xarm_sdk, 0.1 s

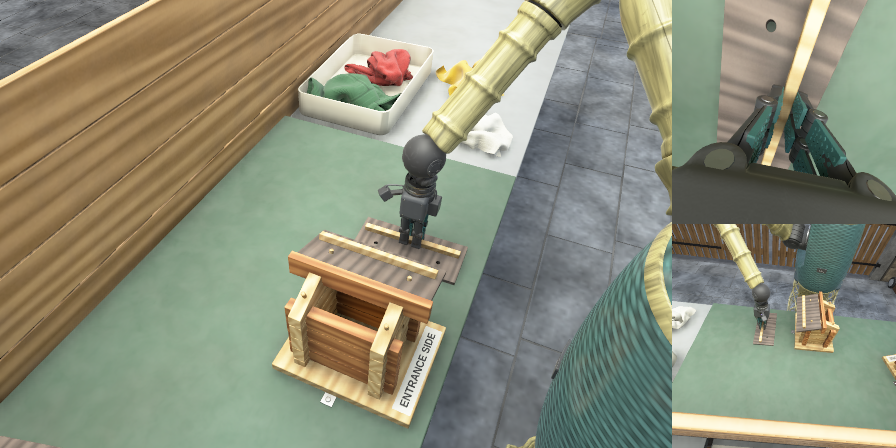R 578 -263 31, 1 0 -100, 20 -98 0, 14. Base. Camera 231 499 880, 42 -57 -70, -81 -59 -1
arm.set_servo_cartesian([577.8, -263.0, 31.4, 179.8, -0.4, 11.8])
arm.set_gripper_position(103)
base.move(0.0, 0.0, 0.0)

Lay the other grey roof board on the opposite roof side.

arm.set_servo_cartesian([578.1, -262.0, 58.0, 179.8, -0.5, 11.8])
arm.set_gripper_position(0)
base.move(0.2, 0.0, 0.0)
